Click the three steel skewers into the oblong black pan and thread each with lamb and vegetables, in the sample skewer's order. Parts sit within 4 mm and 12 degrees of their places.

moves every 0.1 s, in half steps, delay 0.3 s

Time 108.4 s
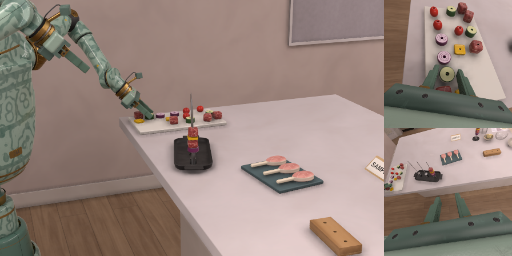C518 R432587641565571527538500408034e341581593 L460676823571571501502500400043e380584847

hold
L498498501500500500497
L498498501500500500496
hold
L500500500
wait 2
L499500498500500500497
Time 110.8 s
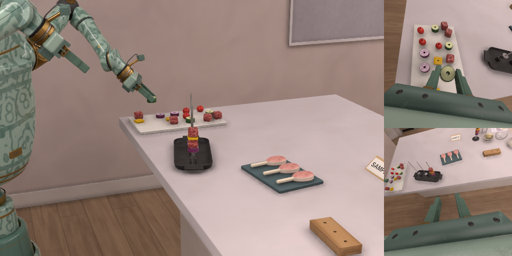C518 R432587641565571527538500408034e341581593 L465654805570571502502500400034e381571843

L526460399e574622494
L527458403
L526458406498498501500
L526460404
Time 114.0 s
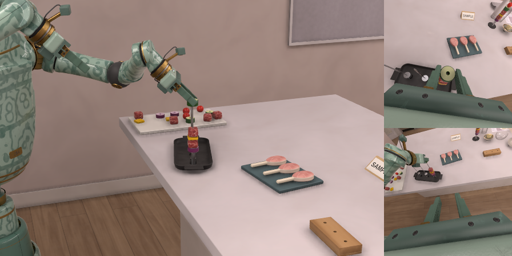C518 R432587641565571527538500408034e341581593 L504630707571571501502500400034e439620766

L501558502
L498544501
L498524501500500500497
L498508501500500500496
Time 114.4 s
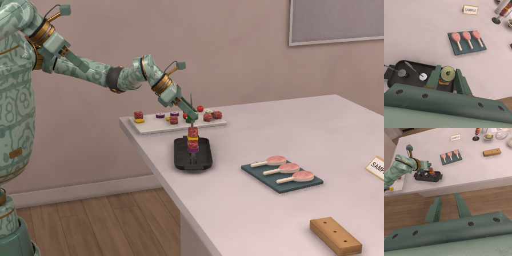C518 R432587641565571527538500408034e341581593 L504643707571571501502500400034e437625768

hold
hold
hold
hold
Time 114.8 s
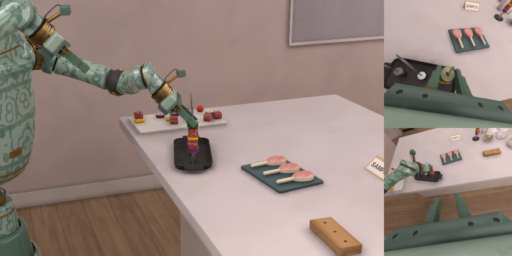C518 R432587641565571527538500408034e341581593 L504647707571571501502500400031e437628769

L498498501500500500496
L498498501500500500509
hold
L497496503
hold
hold
hold
hold
hold
L498498501
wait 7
L498498501500500500511
hold
hold
hold
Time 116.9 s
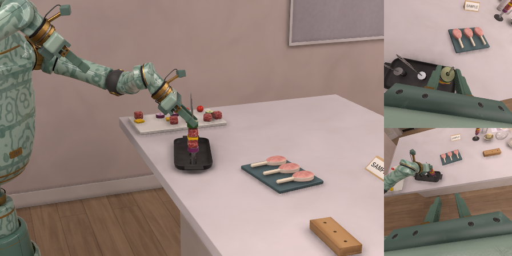C518 R432587641565571527538500408034e341581593 L504647707571571501502500400032e437628769

L494498501
L474492500
L449482503
L422476506500498500500
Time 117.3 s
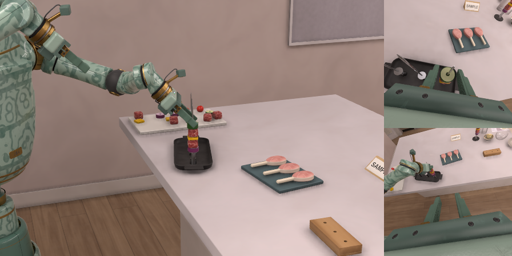C518 R432587641565571527538500408034e341581593 L504647707571571501502500400043e437628769

L413474516500492500500
L437488550500480500500
L471504584500468500500
L497518604503462501500
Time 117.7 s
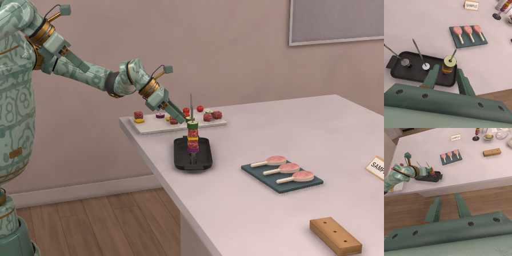C518 R432587641565571527538500408034e341581593 L492643708571571501502500400043e436630771

L508522608503460501500
L511522606500460500500
L511522604500460500500e498486560
L511522606500460500500e505458572
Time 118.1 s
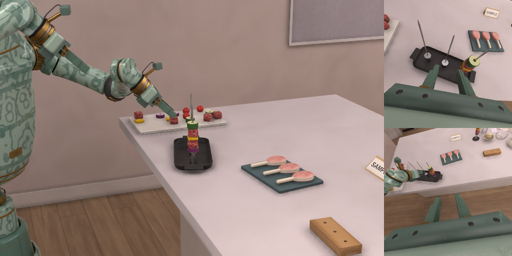C518 R432587641565571527538500408034e341581593 L486645725569571517524500403043e433635778

L511522606500460500500e506442574
L511520604501460502500e503440566
L508520603501462502500e499446557
L507520602500462500500e491466550
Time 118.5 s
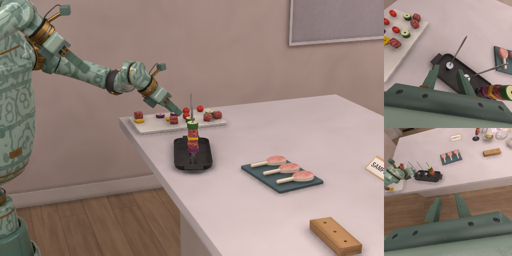C518 R432587641565571527538500408034e341581593 L489649747561570536551499414043e432633791

L507522602500462500500
L507522602500460500500
L507522602500462500500
L506520600500462500500
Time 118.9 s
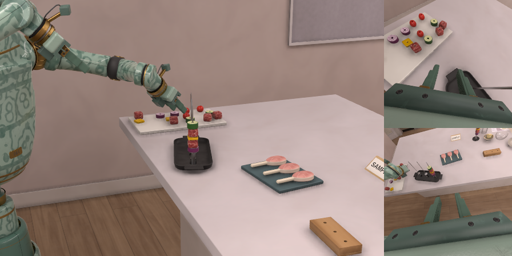C518 R432587641565571527538500408034e341581593 L491654769549571552573500432043e432622803

L506520600500462500500
L506522600500462500500
L506524600500462500500
L505528602500468500500
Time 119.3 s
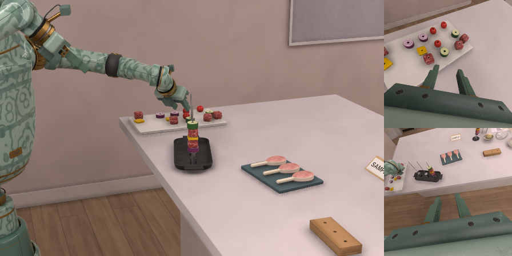C518 R432587641565571527538500408034e341581593 L492659790532571563589500455043e429621810

L506530598500474500500
L505528581500484500500
L505522557500494500500
L501512528
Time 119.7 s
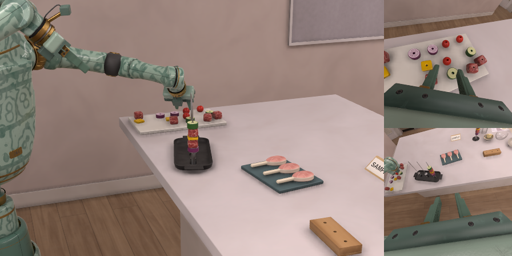C518 R432587641565571527538500408034e341581593 L494665812514571569598500480043e427621814

L501502506
hold
hold
hold
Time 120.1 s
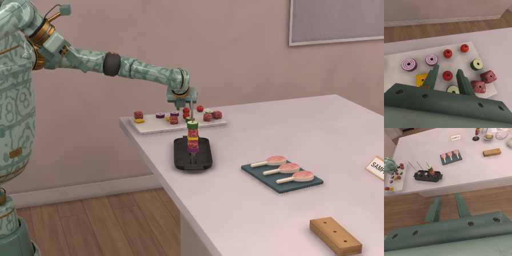C518 R432587641565571527538500408034e341581593 L495669822511571570599500485043e425621816

hold
hold
L499500498
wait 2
L498500501500500500493
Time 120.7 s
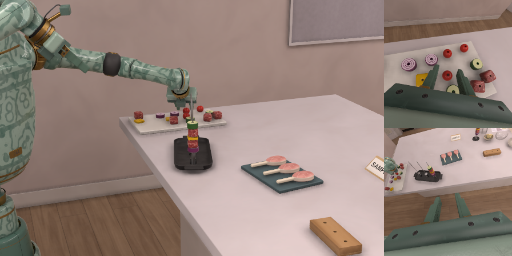C518 R432587641565571527538500408034e341581593 L495669822511571570599500484043e425621816

L501502502
L504504505
L506506504
L503508503
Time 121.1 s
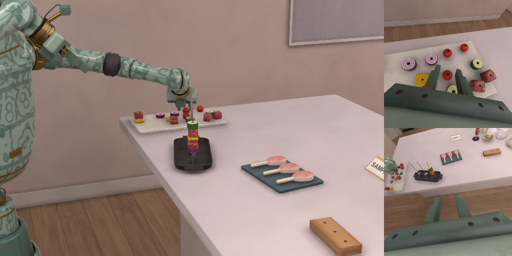C518 R432587641565571527538500408034e341581593 L495669822511571570599500484036e425621816

L500508500
L498510501
L498510501
L498510501
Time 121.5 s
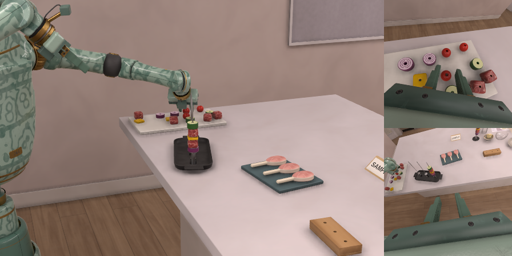C518 R432587641565571527538500408034e341581593 L496670822511571570599500484036e425622815

L498510501
L500510500
L500510500
L499510498
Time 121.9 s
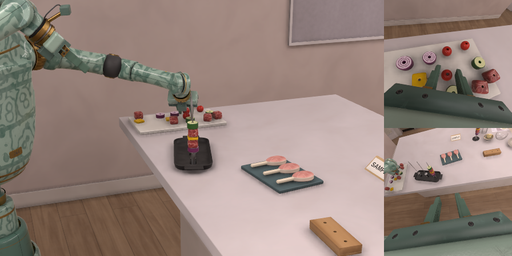C518 R432587641565571527538500408034e341581593 L496673823511571570599500484036e425623815

L499510498
L498510501
L498508501
hold
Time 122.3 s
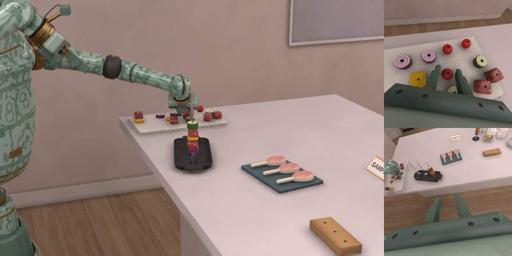C518 R432587641565571527538500408034e341581593 L496675822511571570599500484036e425624814

hold
hold
L500498500500500500497
hold
L500498500500500500497
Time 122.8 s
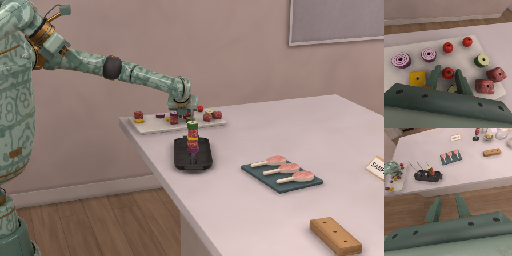C518 R432587641565571527538500408034e341581593 L496677822511571570599500484036e425624814

hold
L498500501500500500497
hold
L498500501500500500497
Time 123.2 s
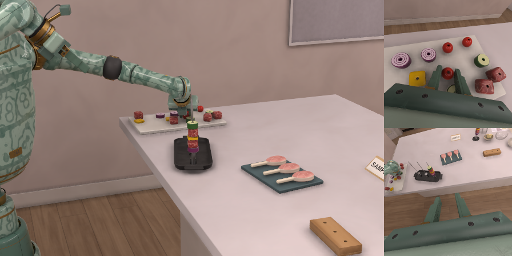C518 R432587641565571527538500408034e341581593 L496676822511571570599500484030e425624814

hold
L500486500
L499464498
L500436489500502500500
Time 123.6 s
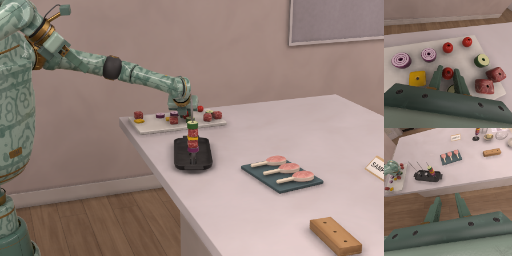C518 R432587641565571527538500408034e341581593 L496676822511571570599500484026e425624814

L499412472500508500500
L498410451500518500500
L499426428500530500500
L498440411500536500500
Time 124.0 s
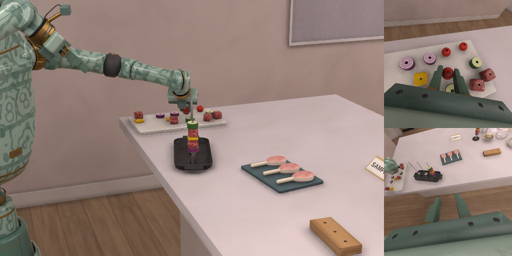C518 R432587641565571527538500408034e341581593 L496667821512571570599500483026e425622815

L498446405500538500500
L499448402500538500500
L498448400500538500500
L499448402500538500500
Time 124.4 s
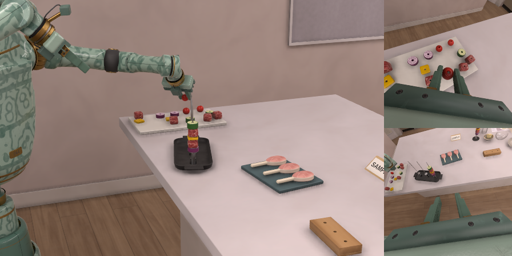C518 R432587641565571527538500408034e341581593 L496652805527571565592500462026e426618816

L497448403500540500500
L496448401500540500500e521474473
L496448401500538500500e522468471
L496448401500538500500e521464469
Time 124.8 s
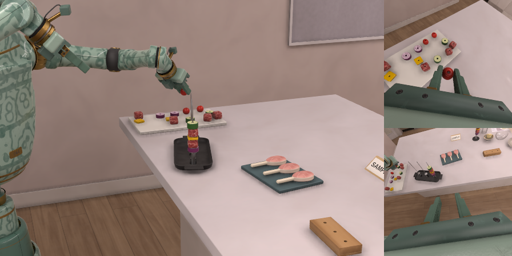C518 R432587641565571527538500408034e341581593 L495641784544571555578500438026e429616812

L494450400500538500500e521472463
L494448402500538500500
L494448402500540500500
L495450399500540500500
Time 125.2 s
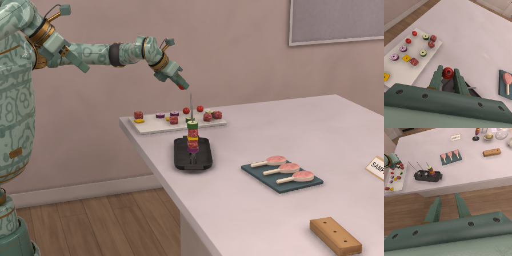C518 R432587641565571527538500408034e341581593 L495630763558571541557500418026e434610805

L493454398499538498500
L492462397497538499500
L493472394498540501500
L495496393500534500500
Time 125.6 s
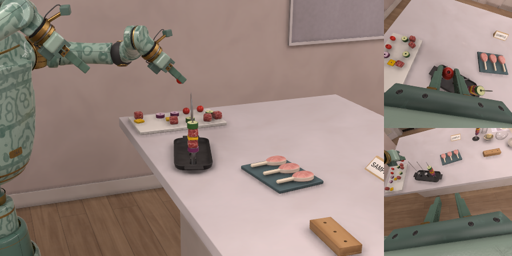C518 R432587641565571527538500408034e341581593 L494620742567571523532501405026e438607795

L494528396500524500500
L495546413499514498500
L495546434
L497532462
